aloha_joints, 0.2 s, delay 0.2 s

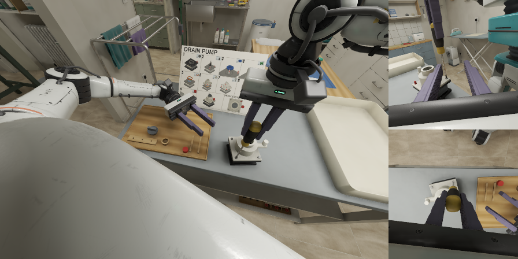R joints 113 10 -98 93 -68 86 69, 403 17 232, 0 0 -100, -19 98 0, 29. L joints 67 58 -96 79 -7 81 63, 400 156 164, -26 -96 -5, -96 27 0, 50. Torso joints 374. Base. Head 32 52. Camera 133 39 526, 52 32 -79, 53 -85 0
[1.172, 1.009, -1.673, 1.376, -0.119, 1.419, 1.103, 0.39, 1.966, 0.175, -1.705, 1.620, -1.184, 1.494, 1.209, 0.22, 0.374, 0.000, 0.000, 0.000, 0.558, 0.914]

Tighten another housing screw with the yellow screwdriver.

[1.172, 1.008, -1.673, 1.375, -0.119, 1.420, 1.103, 0.39, 2.051, 0.156, -1.810, 1.624, -1.100, 1.406, 2.156, 0.15, 0.374, 0.000, 0.000, 0.000, 0.557, 0.914]
